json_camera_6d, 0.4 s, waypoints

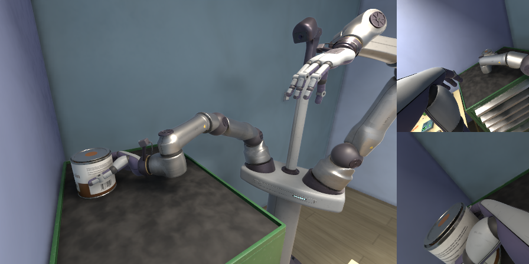R -322 120 561, -87 33 -37, -46 -26 85, 103, tips 14 -11 135, 28 109 138, 5 106 139, -17 107 134. L 310 -98 523, -22 93 29, 83 3 56, 106, tips 17 20 132, 29 -123 132, 5 -124 133, -18 -124 129. Camera 343, 1 -96 -29
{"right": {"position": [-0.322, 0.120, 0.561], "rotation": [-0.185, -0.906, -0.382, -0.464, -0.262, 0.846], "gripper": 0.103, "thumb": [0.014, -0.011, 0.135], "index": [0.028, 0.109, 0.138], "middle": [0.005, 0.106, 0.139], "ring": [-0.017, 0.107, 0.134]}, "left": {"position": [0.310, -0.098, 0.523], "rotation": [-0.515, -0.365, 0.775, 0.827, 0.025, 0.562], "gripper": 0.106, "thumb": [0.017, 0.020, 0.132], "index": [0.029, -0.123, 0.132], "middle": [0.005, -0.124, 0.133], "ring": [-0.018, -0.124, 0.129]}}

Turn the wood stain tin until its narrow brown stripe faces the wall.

{"right": {"position": [-0.275, 0.108, 0.552], "rotation": [-0.172, -0.899, -0.403, -0.560, -0.247, 0.791], "gripper": 0.088, "thumb": [0.018, 0.016, 0.139], "index": [0.026, 0.088, 0.141], "middle": [0.005, 0.102, 0.139], "ring": [-0.016, 0.099, 0.134]}, "left": {"position": [0.311, -0.098, 0.523], "rotation": [-0.516, -0.365, 0.775, 0.827, 0.025, 0.562], "gripper": 0.106, "thumb": [0.017, 0.020, 0.131], "index": [0.029, -0.123, 0.133], "middle": [0.005, -0.124, 0.133], "ring": [-0.019, -0.124, 0.130]}}
